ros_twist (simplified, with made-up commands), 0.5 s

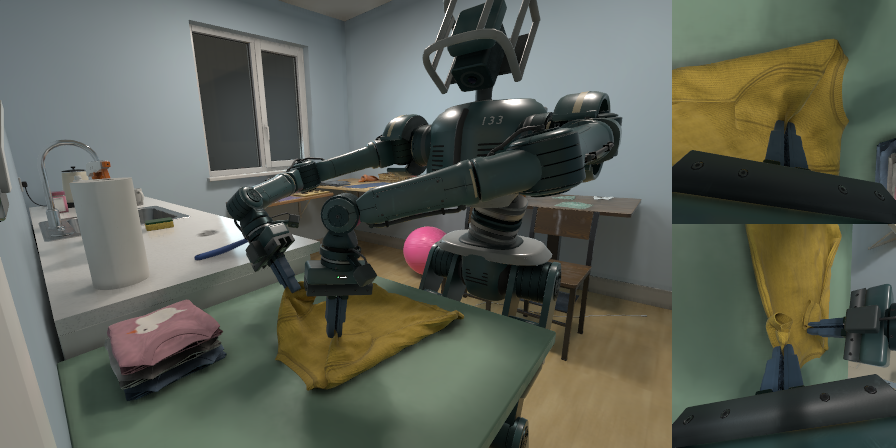R 551 -142 914, -6 65 -76, -8 76 65, 3. L 552 -20 871, 10 -7 -99, 85 -51 12, 3. Base. Camera 897 369 1182, -66 -71 -23, -72 69 -5

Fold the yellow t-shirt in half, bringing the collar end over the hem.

right_twist: {linear: {x: 0.000, y: 0.000, z: 0.000}, angular: {x: 0.00, y: 0.00, z: 0.00}}
right_gripper: {position: 0.005}
left_twist: {linear: {x: 0.001, y: -0.008, z: -0.007}, angular: {x: -0.02, y: -0.03, z: 0.05}}
left_gripper: {position: 0.005}
cmd_vel: {linear: {x: 0.000, y: 0.000}, angular: {z: 0.000}}
